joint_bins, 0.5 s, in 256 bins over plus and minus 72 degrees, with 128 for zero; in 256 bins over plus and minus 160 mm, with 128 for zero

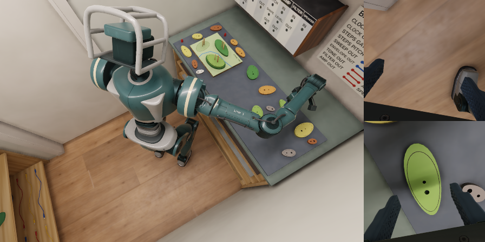R joints 116 99 -114 73 -94 90 114, 293 -682 869, 1 0 -100, -66 76 0, 71. L joints 20 35 -114 48 -148 10 -102, 153 362 340, 0 1 -100, 0 -100 -1, 110. Torso joints 322. Base. Camera -309 -364 1773, 33 21 -92, 36 -93 -8

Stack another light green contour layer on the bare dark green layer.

121 127 119 125 134 114 125 165 128 128 128 128 128 128 128 255 128 128 128 128
